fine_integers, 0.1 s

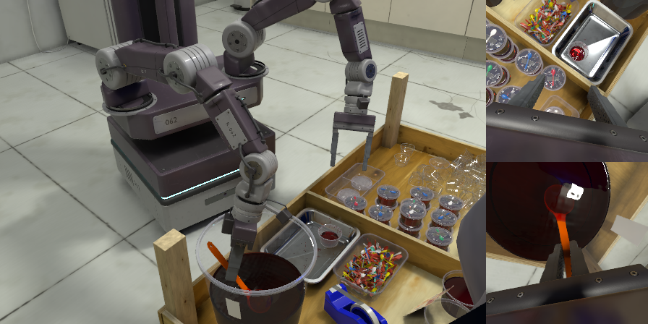R 536 -173 152, 4 -34 -94, 82 -53 23, 13. L 426 291 203, 29 -34 -89, -77 -64 0, 77. Camera 1148 -514 903, -71 44 -55, 55 84 -3
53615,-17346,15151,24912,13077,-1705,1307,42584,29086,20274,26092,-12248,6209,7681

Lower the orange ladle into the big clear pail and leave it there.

53535,-17377,13735,24922,13066,-1627,0,42578,29082,20283,26087,-12246,6214,7681
